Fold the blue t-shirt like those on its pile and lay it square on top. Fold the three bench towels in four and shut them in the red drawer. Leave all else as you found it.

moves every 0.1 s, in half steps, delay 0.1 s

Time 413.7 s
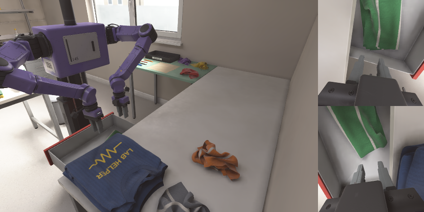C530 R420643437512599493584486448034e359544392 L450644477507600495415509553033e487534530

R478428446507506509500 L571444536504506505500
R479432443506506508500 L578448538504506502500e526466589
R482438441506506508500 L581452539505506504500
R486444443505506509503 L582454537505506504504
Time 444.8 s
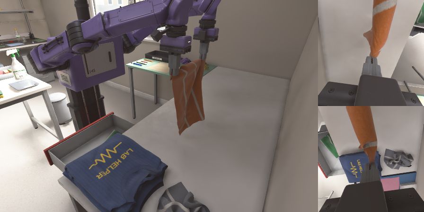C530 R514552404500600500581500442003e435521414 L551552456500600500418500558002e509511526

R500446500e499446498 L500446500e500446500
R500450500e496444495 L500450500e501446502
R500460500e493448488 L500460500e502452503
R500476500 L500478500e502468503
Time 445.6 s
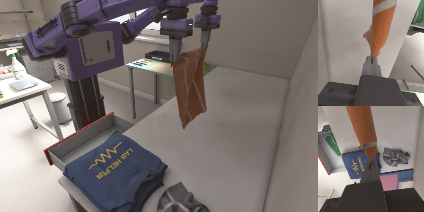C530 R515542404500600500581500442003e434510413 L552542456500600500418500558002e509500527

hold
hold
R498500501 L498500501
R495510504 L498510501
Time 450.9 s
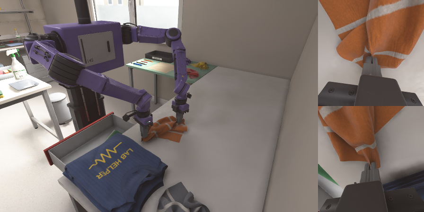C530 R482649432501600500563499422003e426545391 L532653469500600500438500578002e522543532

R500500500500500500509 L500500500500500500510
hold
R500502500500500500512 L501498502500500500512
L501496502
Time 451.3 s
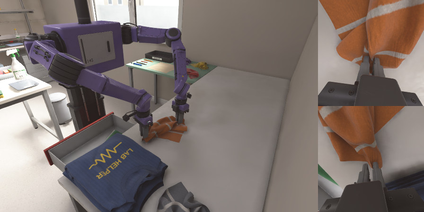C530 R482649432501600500563499422024e426545391 L532653469500600500438500578024e522543533

R503500500500500500505 L500492503500498500505
R514480502500492500500 L501480504500492500500
R529456505500482500505e506488505 L503464508500482500505
R549438508500474500500e510482510 L504452512500474500500
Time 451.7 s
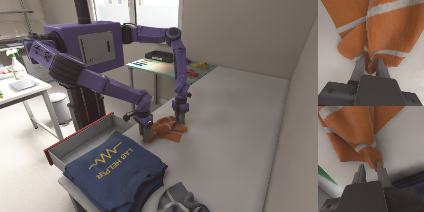C530 R483647432501600500564499424034e427544392 L532651470500600500436500577034e522541534

R560436509500470500500e519486518 L507446515500470500500e502466529
R567454509500472500500e526498528 L506454518500466500500e502474529
R570476509500474500503 L508466517500464500500
R572492508500476500500 L508476517500460500500
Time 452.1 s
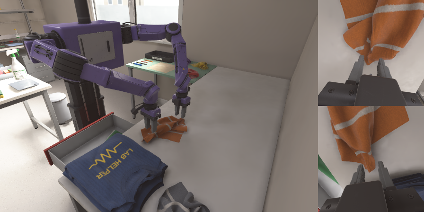C530 R494637433501600500577500436037e431544396 L533642473500600499422501563034e522535539

R575498508500476500500 L508480517501460502503
R576500507499476498500 L506482518501460502500
R579500507499476498500 L505484519501460502500
R576500507499478498500 L506488521500464500500
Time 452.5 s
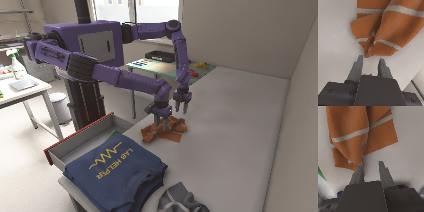C530 R507637435500600500585500448037e437549407 L534638476500600500409500542037e522532542

R573498506499480498503 L506492518500468500500e499496518
R559500505499484498500 L505496516500474500500
R545500503499488498500 L503498510500480500500
R526500500 L502498506502488499500
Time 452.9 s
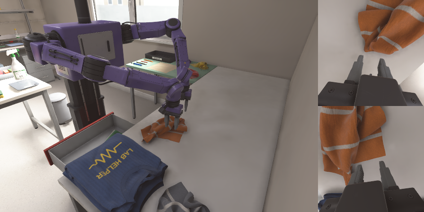C530 R520637436500600500591500459040e442554420 L535637479500600499403500524037e522531545

hold
hold
hold
hold
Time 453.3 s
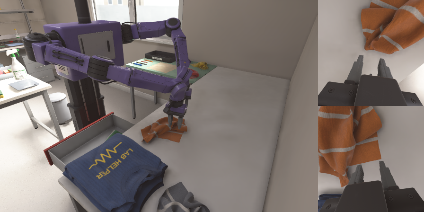C530 R522637436500600500592500460040e443555423 L535637479500600500402500520037e522531544

R502500499500498500500 L495498494500502500500
L490496487500504500503
R500500497500496500500 L487492483500506500500
R499502496500496500500 L485492481
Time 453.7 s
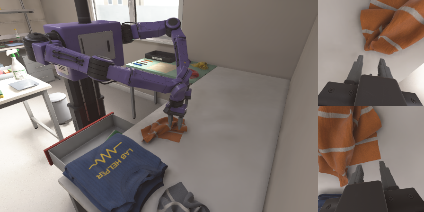C530 R522637436500600500592499461040e443555423 L535636478500600500402500522040e522530543

R498502494500496500500 L485492481500506500500
R499502496500496500500 L487492483
R499500496500496500500 L487492483498506501500
R499500496500496500500 L487494483498506501500
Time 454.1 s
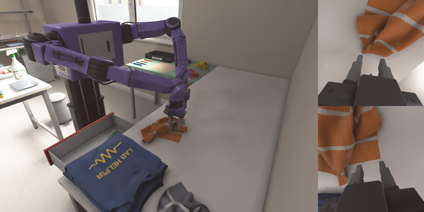C530 R522637435500600500593499464040e443555423 L532635474500600500403500525040e522529541

L490496487
hold
hold
hold
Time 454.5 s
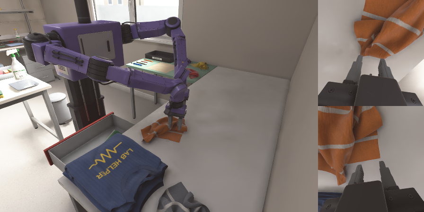C530 R522637434500600500594500465040e443555422 L531634473500600500404500527040e522529540

hold
R500508500e498514497 L500510500e501514502
R500526500e498530497 L500526500e501530502
R500546500e498548497 L500546500e500548500
R500556500500498500500e500556500 L502556499e500556500
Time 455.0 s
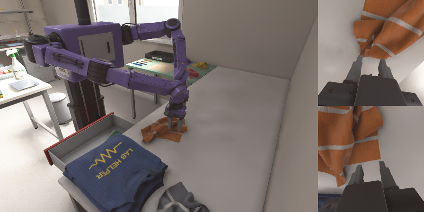C530 R522643434500600500594499465040e443560422 L531640473500600500404500527040e522533540

R500558500e500556500 L500558500e500556497
R500550500e500552497 L500550500e500552500
R500534500e498536497 L500532500e501536502
R500514500 L500514500e500518503
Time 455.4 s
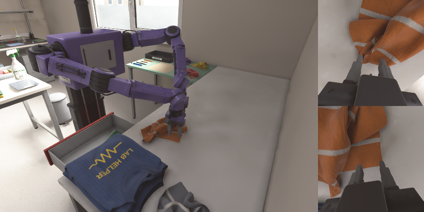C530 R522651434500600500594500466040e443569422 L531648473500600500404500527040e522543540

Le500504500
hold
hold
hold
R500506500 L500506500
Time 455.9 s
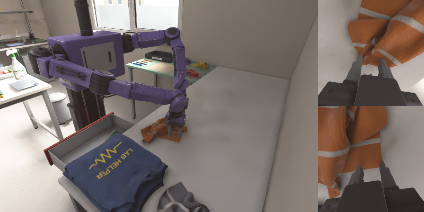C530 R522651434500600500594499466040e443570422 L531648473500600500404500527040e522543540

R498512501 L500512500
R498516501 L500516500502500499500
R498516501 L500516500
R499516498500502500500 L500516500
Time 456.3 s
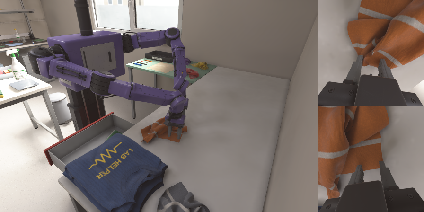C530 R522653435500600500594500466040e443571423 L531650473500600500404500527040e522544539

R499516498 L498516501
R499516498 L498516501
R500514500 L500516500
R498510501
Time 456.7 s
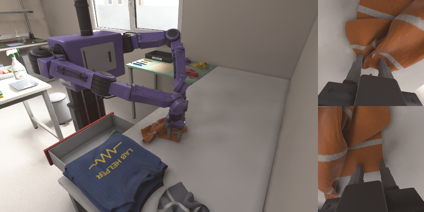C530 R521656434500600500594500465040e443573425 L531653473500600500404500527040e522546537

L500506500
hold
hold
R500502500501500502493 L500500500500498500495
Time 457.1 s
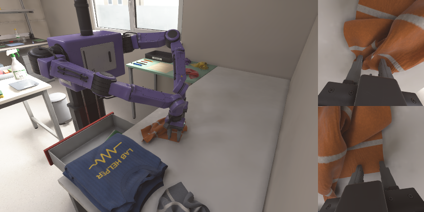C530 R521656434500600500594500465040e443573425 L531654473500600500404500527040e522546537

hold
hold
hold
R500502500500500500494 L500500500500500500494
